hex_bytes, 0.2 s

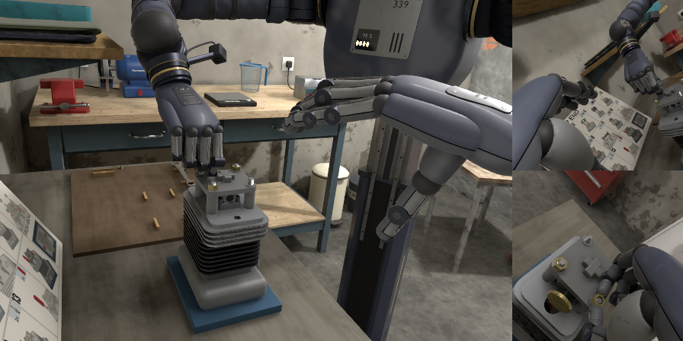R -70 229 552, 1 100 0, 63 0 -78, 4, tips 18 33 106, 18 61 108, 7 44 74, -10 40 66, -21 39 59. L 90 121 320, -51 76 40, 60 65 -47, 96, tips 15 12 123, 21 -106 124, 4 -107 125, -13 -107 121, -28 -103 103. Base. Camera 1286, 3 36 93, 100 -7 0

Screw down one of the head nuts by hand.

8007F88008058097E7FFF80085D7DA80D7A57D98007FF7D88017FC7E17FB7FF7D7800800800800800800000800800800800800800800800800800800800800800800800800800
